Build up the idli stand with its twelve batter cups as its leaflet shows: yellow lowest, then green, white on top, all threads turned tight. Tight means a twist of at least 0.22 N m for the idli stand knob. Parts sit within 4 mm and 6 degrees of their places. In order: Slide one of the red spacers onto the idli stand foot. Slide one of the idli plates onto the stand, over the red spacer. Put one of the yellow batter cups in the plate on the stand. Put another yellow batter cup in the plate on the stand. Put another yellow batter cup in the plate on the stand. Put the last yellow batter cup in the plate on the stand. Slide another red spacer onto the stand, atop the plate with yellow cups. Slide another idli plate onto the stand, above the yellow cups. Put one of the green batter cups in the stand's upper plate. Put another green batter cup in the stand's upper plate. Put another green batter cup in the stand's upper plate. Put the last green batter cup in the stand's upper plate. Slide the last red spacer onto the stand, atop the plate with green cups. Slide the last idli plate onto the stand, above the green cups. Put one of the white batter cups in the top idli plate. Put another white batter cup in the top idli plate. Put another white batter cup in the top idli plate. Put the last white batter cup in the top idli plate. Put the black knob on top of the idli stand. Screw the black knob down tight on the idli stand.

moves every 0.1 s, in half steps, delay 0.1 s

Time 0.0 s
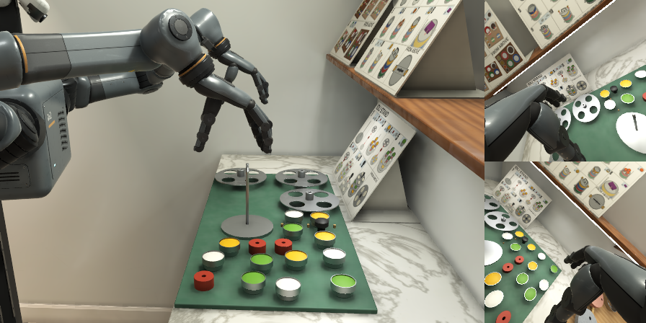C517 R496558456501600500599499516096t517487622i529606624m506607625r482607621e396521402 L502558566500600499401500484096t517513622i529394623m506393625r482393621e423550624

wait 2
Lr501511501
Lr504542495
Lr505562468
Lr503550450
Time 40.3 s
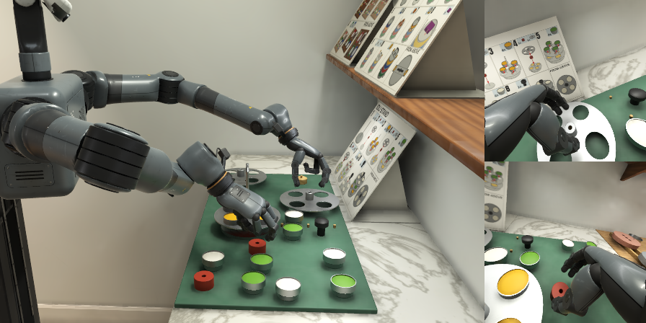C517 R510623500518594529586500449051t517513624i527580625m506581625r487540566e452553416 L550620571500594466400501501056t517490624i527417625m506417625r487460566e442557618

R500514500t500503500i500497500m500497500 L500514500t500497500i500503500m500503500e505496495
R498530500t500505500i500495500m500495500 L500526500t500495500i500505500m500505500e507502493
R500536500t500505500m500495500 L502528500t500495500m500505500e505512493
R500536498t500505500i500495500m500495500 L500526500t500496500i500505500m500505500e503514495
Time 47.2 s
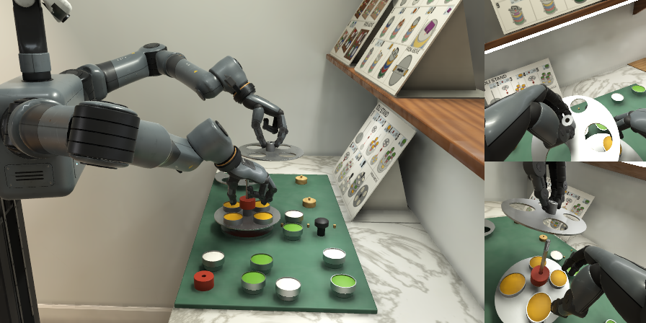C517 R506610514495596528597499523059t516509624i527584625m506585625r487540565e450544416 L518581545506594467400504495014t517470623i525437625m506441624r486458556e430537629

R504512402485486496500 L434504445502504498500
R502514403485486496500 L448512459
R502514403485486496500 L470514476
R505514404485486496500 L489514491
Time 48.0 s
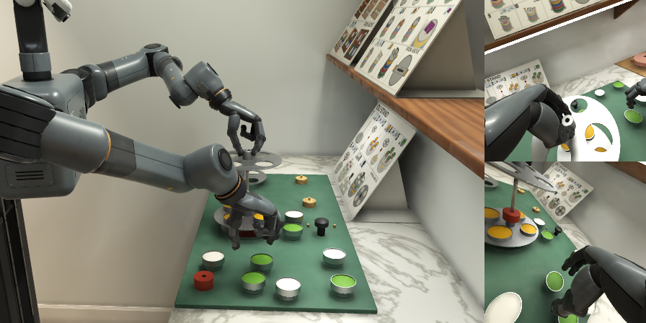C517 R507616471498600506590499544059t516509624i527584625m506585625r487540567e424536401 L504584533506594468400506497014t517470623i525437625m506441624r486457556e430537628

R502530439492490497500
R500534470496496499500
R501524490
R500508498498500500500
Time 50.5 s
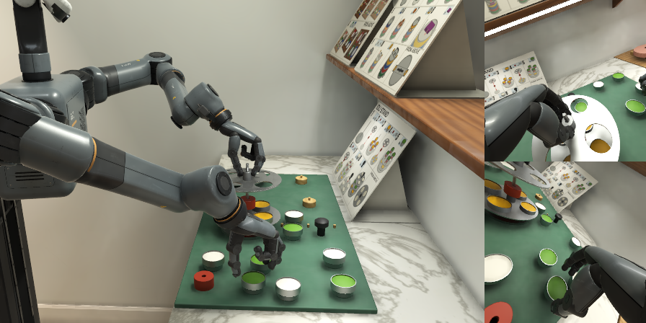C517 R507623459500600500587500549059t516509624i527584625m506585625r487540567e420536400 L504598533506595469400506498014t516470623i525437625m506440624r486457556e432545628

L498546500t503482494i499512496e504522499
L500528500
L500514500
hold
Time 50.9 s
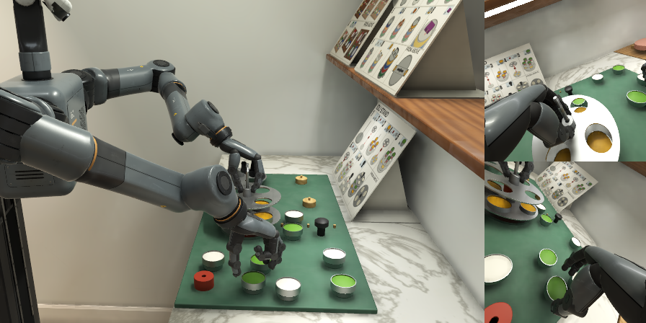C517 R507623459500600500587500549059t516509624i527584625m506585625r487540567e420536400 L504610533506595469400506498014t516469623i525437625m506440624r486457556e434550628

hold
R500510500t501503500i500497500m500497500 L500500500500496500500t502487496i499510497m500506497
R500522500500500498500t501505500i500495500m500495500 Lt501495499i500503499m500502499
R498528500m500495500 L498500500500498500500t500501500i500499500m500499500
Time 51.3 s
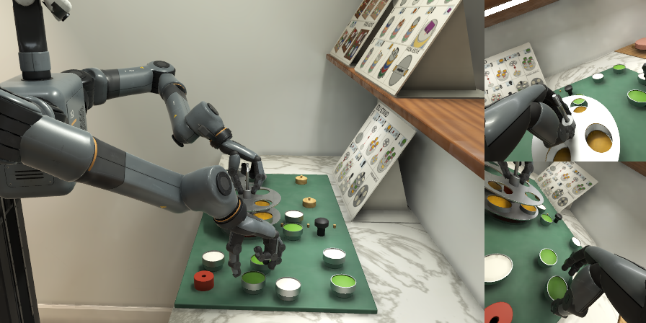C517 R507624459500600500587500549058t516510624i527584625m506584625r487540567e420536400 L504610533506595469400506497014t516470623i525437625m506441624r486457556e434551628

R500524498t500504500i500495500m500495500 Lt500501500i500499500m500498500
R500518500t500504500i500495500m500495500 Lt500502500i500498500m500498500
R498512502t500504500i500495500m500495500 L500496502500498500500t500502500i500498500m500498500
R498508500t500502500i500499500m500499500 L506474511502494500500t500505500i500495500m500493500r500501502
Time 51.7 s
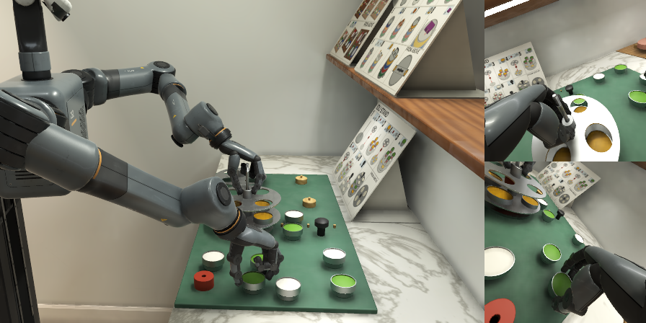C517 R507629459501600500587499549047t517514624i526578625m506578625r487540567e422538400 L504610533507595469400506496019t516472623i525435625m506438624r486457556e434551628

Rt501511499i500496500m500496499r500500498 L514448524506488501500t500510500i501490500m500487500r500501505
Rt501519497i499492499m500492498r500500497 L529446532510478503500t500514500i501486500m500483500r500501505
R500496498t501521496i499490498m500491497r500500497 L545456536513468504500t500515500i501486500m500484500r500501505e517462477
R502482500t501522496i499488498m500488497r500500497 L556464537513464506500t500510500r500501505
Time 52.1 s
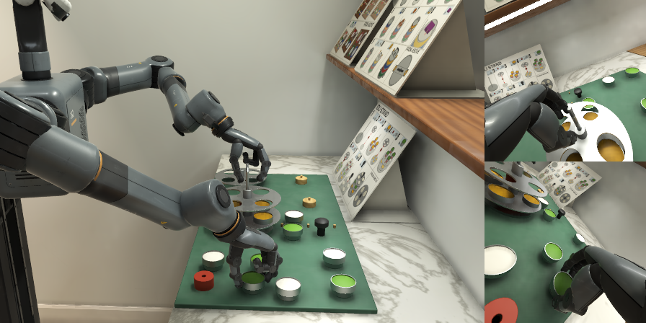C517 R507630459501600500587499549044t517516624i526577625m506577625r487540565e423538400 L508602538509596473401505487040t516481623i526424625m506425624r487458561e434546627

R503464504500504500500r500500497 L558464536513464506500r500501504
R497452519500518500500t502522496r500500497 L556464537513464506500r500501503
R493448535500530500500r500500497 L556464539513464506500
R489456554500536500500 L556464539511464507500
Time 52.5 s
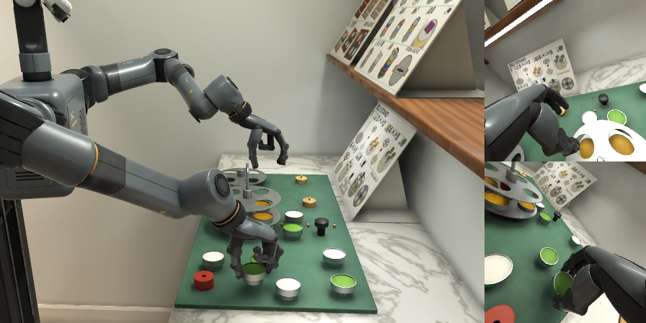C517 R507625459501600500589499546043t516516624i526576625m506576624r487540562e420537400 L519595545509598483407503464059t516491623i527416625m506416624r487459566e439540620

R489468564500536500500r500501497 L560468536511464509500e529478447
R487474568500536500500e547502516 L564478536511466509500
R488474570500536500500 L565486533509466509500
R487474568500536500500t503522495r500501499 L559494530507468509500
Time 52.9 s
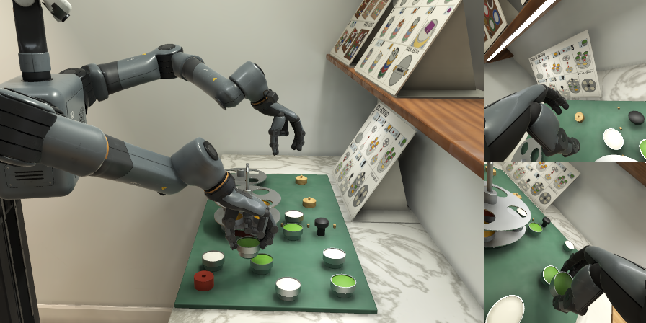C517 R504616473501600500599499517043t516516624i526576625m506576624r487541558e426537402 L533588555505600495422501438059t516491623i527415625m506416624r487460567e446536608

R485474569500536502500 L548498526507474507500
R487474568498536500500 L526500514
R488474570498536500500 L509500505502496500500
R486474571500536500500
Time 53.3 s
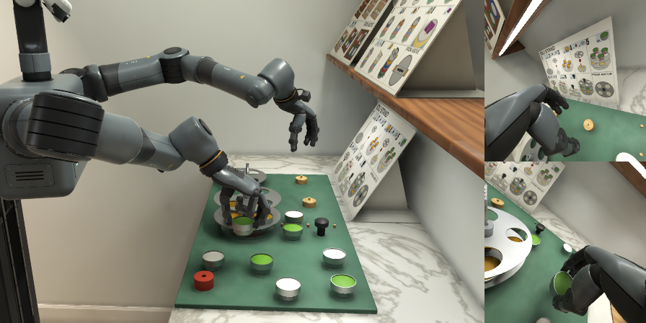C517 R502610488501600500599499489043t517517623i526576625m506576625r487542557e442539410 L543588560499600499434499425059t516491623i527415625m506416624r487460567e451538596

R486474571500536500500e573494575
R487476568500536500500e568490583
R487478568498536500500
R486480571498536500500
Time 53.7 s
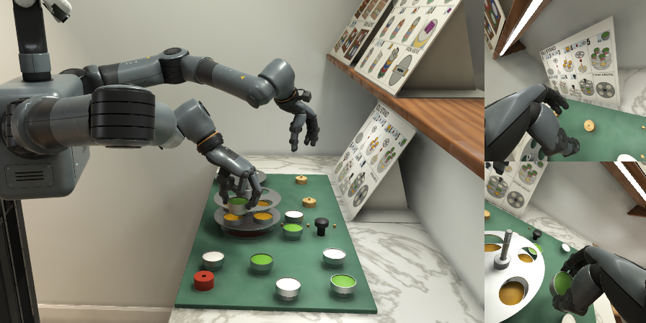C517 R499605504501600501593500462043t517517623i526576625m506576625r487542557e458538425 L543588560500600500435500424059t516491623i527415625m506416624r487460567e451538596

R486484571500536500500
R489502562500532500500e534492586
R491518548500524500500e522486572
R494520527500514500500e512494541
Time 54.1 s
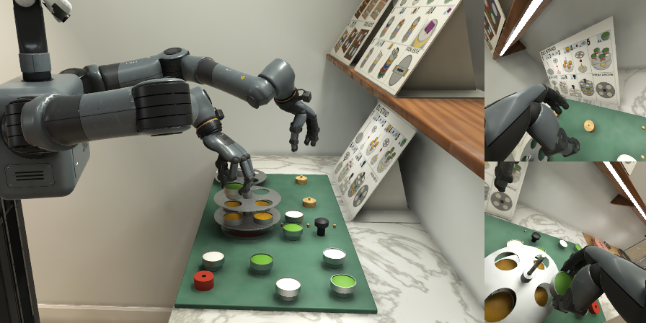C517 R496602519500600500579500439043t517517623i526576625m506576625r487542557e468538445 L543588560500600500435500424059t516491623i527415625m506416624r487460567e451538596

R497516508e504500516
hold
hold
hold
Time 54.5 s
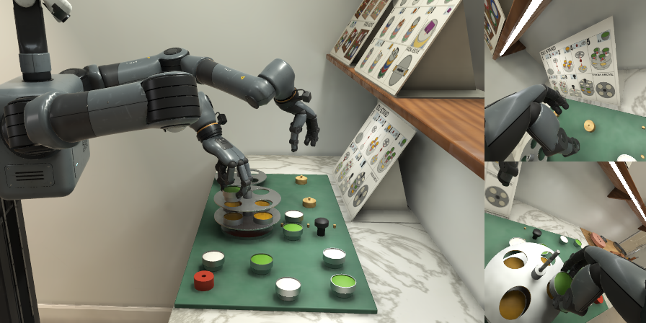C517 R496606523500600500575500434043t517517623i526576625m506576625r487542557e470537451 L543588560500600500435500424059t516491623i527415625m506416624r487460567e451538596

hold
R500504500502500500500
R502508500
R502512500502498502500
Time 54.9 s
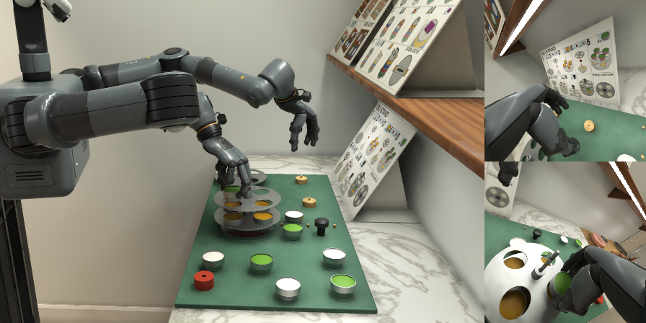C517 R496606523500600501575500434043t517517623i526576625m506576625r487542557e470538451 L543588560500600500435500424059t516491623i527415625m506416624r487460567e451538596

R500516500
R500518500500500500500
R500518500
R500514500
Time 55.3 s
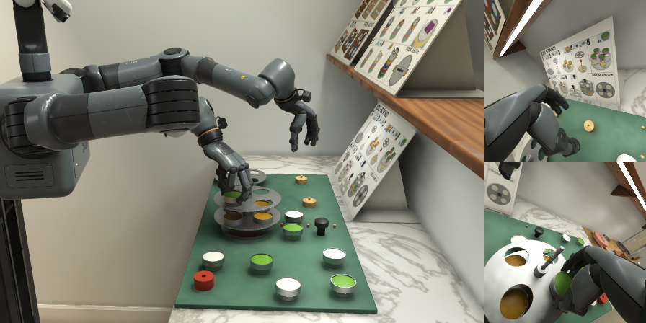C517 R496610523500600502576501435043t517517623i526576625m506576625r487542557e470539451 L543588560500600500435500424059t516491623i527415625m506416624r487460567e451538596

R498508500
hold
R500500500
R500500500
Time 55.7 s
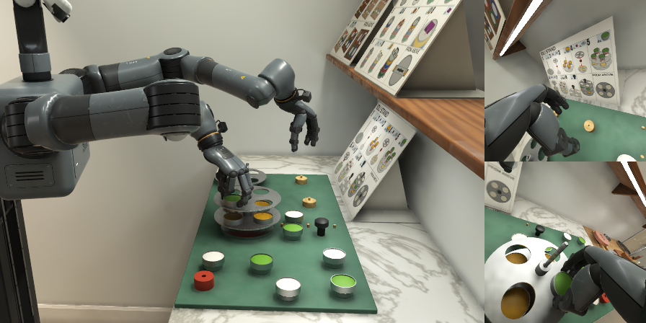C517 R496612523500600502576501435043t517517623i526576625m506576625r487542557e471541451 L543588560500600500435500424059t516491623i527415625m506416624r487460567e451538596

hold
Rt502516498i499491499m500491498r500501500
Rt501506500i500497500m500497500r500501500
R500500500500498500500t500499500i500501500m500501500r500499500
Rt500499500r500499500
Rt500499500i500502500m500502500
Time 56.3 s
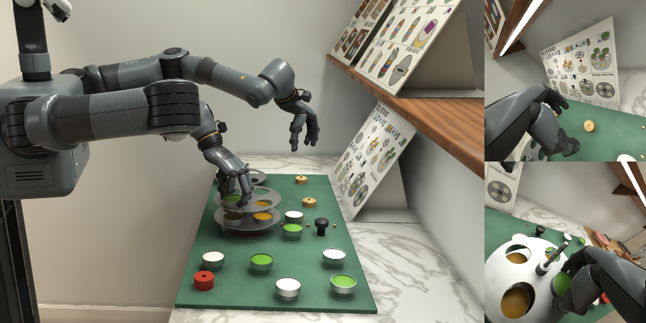C517 R496612523500600502576501435046t517514624i526577625m506577625r487542557e471541451 L543588560500600500435500424059t516491623i527415625m506416624r487460567e451538596

Rt500498500i500502500m500502500
R500494500t500495500i501506500m500506500r500500502
R500464500500496500500t500495500i501508500m500507500r500499505
R505438495500490500500i500505500m500504500r500498506
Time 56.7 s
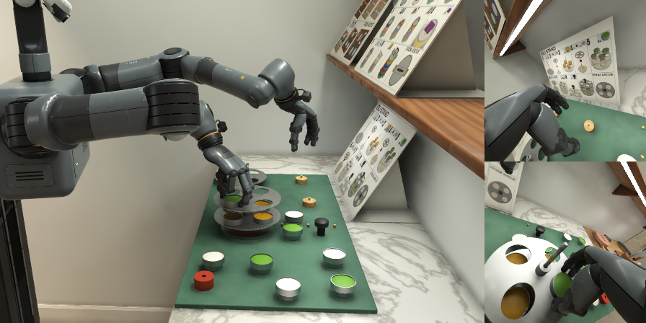C517 R496611523500600501577501436054t517511624i527582625m506582625r487542558e471540451 L543588560500600500435500424059t516491623i527415625m506416624r487460567e451538596

R526448470500484500500r500499506
R547472445500478500500r500500505e470478431
R561496429500474500500
R564512424500472500500r500500502
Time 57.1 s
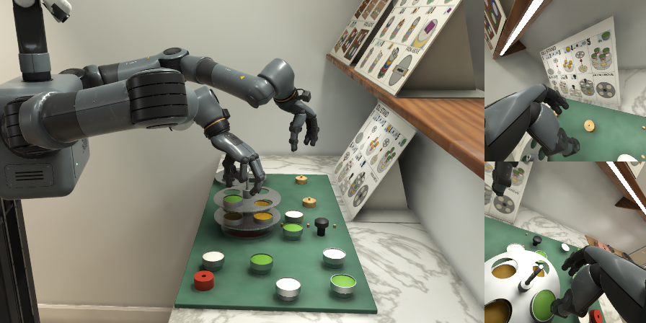C517 R503601515500600502585501447060t516508624i527585625m506584625r487540565e466535441 L543588561500600500435500424059t516491623i527415625m506416624r487460567e451538596

R566518424500474500500
R566518426500474500500 L497502496500502500500
R564516426500474498500 L492514469500506500500
R564518424500474498500e461502453 L485528437500512500500e507504481
